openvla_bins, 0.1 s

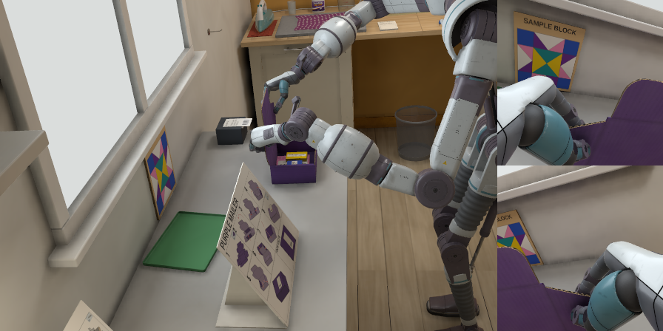R 97 -220 2329, -14 96 -23, -94 -6 34, 0, tips 22 48 152, 29 66 154, 6 68 154. L 59 -74 2076, 5 27 96, 99 -12 -2, 0, tips 23 -47 153, 30 -65 155, 6 -67 153. Base. Camera 1941, -11 -87 -48

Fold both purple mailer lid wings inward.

132 128 126 129 144 137 0 128 128 128 128 128 128 128 128 128 128 128 128 128 128 128 0 128 128 128 128 128 128 128 128 128 128 128 128
